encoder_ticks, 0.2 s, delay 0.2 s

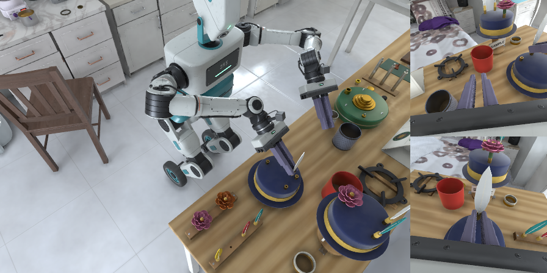R joints -48 145 54 110 -117 56 87, 625 -174 154, 81 -2 -59, -3 -100 0, 11. L joints 91 37 -71 104 -120 67 42, 618 60 181, 73 -38 -57, -46 -89 -1, 15. Torso joints 232. Base. Camera 731 -712 970, -41 43 -81, 72 70 0
1507,3694,2666,3294,715,2691,3038,11,3088,2469,1244,3234,688,2809,2527,15,232,0,0,2048

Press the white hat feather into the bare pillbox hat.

1418,3717,2750,3251,680,2736,3027,0,3087,2470,1244,3235,688,2807,2527,15,232,0,0,2048
